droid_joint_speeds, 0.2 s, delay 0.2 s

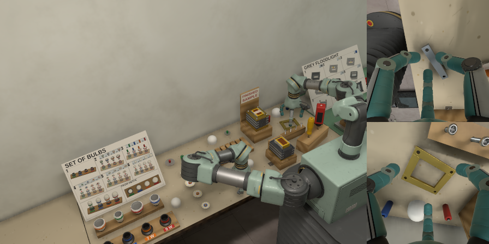R joints 88 31 -103 53 -110 92 98, 637 -306 56, 0 0 -100, 24 97 0, 101, tips 0 -58 147, 50 29 147, -50 29 147. L joints 93 45 -116 127 -127 83 88, 383 201 36, 0 0 -100, 88 47 0, 30, tips 0 23 147, 20 -11 146, -20 -11 147. Torso joints 347. Base. Camera -520 794 1344, 72 -28 -63, -44 -89 -12

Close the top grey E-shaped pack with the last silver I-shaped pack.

[0.00, 0.00, 0.00, 0.00, 0.00, 0.00, 0.00, 0.29, 0.000, 0.000, 0.000, 0.000, 0.000, 0.000, 0.000, 0.000, 0.000, -0.12, -0.04, -0.03, -0.07, -0.10, -0.06, 0.04, 0.79, 0.000, 0.000, 0.000, 0.000, 0.000, 0.000, 0.000, 0.000, 0.000, 0.000, 0.000, 0.000, 0.00]
